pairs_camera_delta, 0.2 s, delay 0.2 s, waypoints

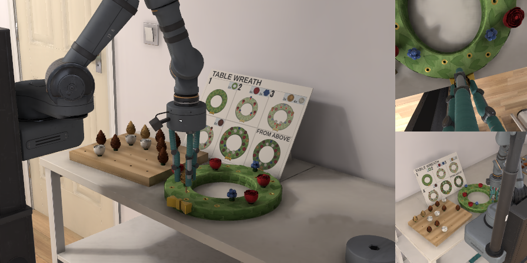R -29 120 1470, -1 95 30, 96 8 -25, 32. Camera 649, 1 -95 -30

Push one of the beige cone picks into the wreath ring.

position x=+0 y=+29 z=+9 rotation rx=+0.3 ry=+0.2 rz=+0.1 grip=-6
